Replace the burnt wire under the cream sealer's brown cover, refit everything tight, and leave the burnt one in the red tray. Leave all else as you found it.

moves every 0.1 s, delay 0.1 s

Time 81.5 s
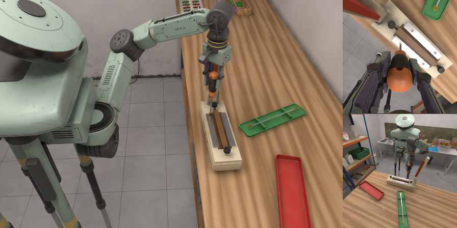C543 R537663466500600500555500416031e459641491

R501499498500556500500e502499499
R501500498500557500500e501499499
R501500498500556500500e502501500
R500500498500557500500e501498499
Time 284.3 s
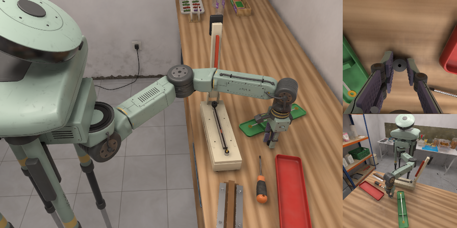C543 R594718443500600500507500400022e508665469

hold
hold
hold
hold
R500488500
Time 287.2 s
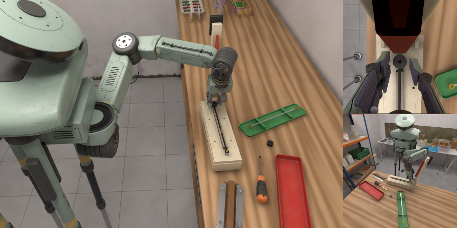C543 R543698479498596528600500507034e459645493

hold
R500500500500500500482
hold
hold
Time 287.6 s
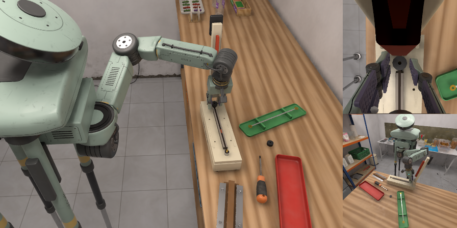C543 R543699479498596528600500507032e459645493

hold
hold
hold
hold
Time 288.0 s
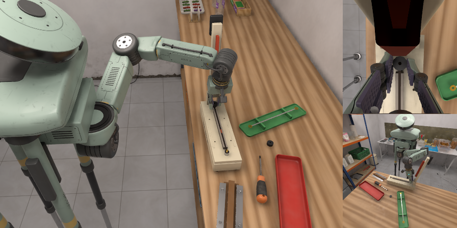C543 R543699479498596528600500507023e459646493

R500499500500500500490
R500498500
R500497500
hold
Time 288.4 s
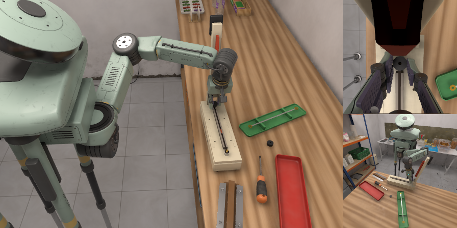C543 R543699479498596528600500507023e459645493

R500499500
hold
hold
R500491498
R502481494e502489495
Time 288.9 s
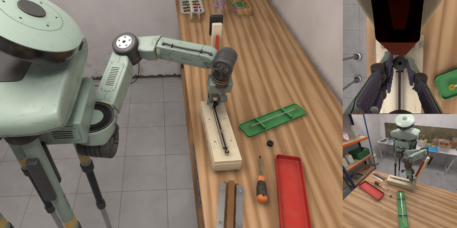C543 R543698479498596528600500507023e459645493

R510477483e514485490
R521479470500500500500e527487486
R532486460e540490482
R537493455e547494478
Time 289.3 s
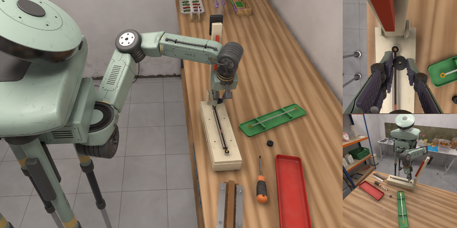C543 R547689472498596528600500507023e465640489

R539498454e548498475
R539503455e547502473
R536517458e543509476
R531533465e536516481
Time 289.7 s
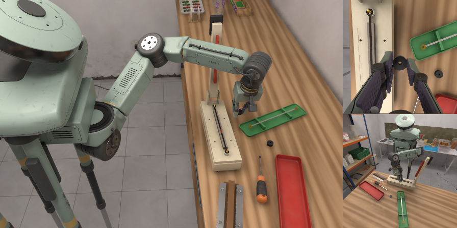C543 R564688452497596528600501507023e486639478

R523547475e527522489
R514553484e518525497
R506547493e509522503
R502536498e503517505
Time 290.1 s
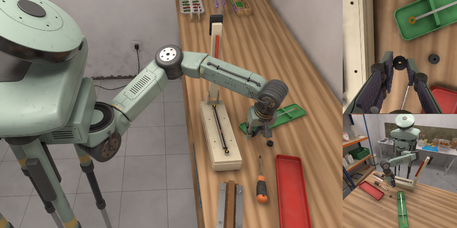C543 R574709440497596528600501507023e500649472

R500523500e501511504
R499515501
R499507500
R500502500500500500511
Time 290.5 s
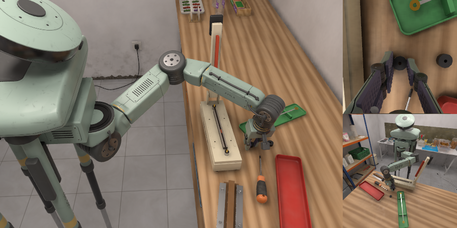C543 R574718440498596528600500507023e501653473

hold
hold
hold
hold
